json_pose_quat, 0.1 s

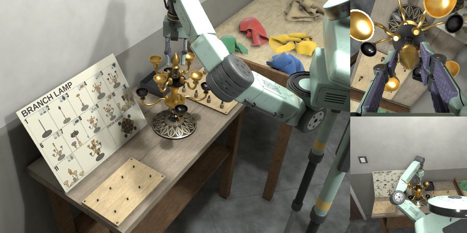R 659 -90 285, 1 0 -100, 99 12 1, 35. Base. Camera 405 1016 981, 17 -75 -64, -97 -24 2
{"arm": {"position": [0.659, -0.090, 0.285], "rotation": [0.002, 0.662, 0.750, 0.003], "gripper": 0.035}, "base": [0.000, 0.000, 0.000]}

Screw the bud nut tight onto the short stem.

{"arm": {"gripper": 0.023}}
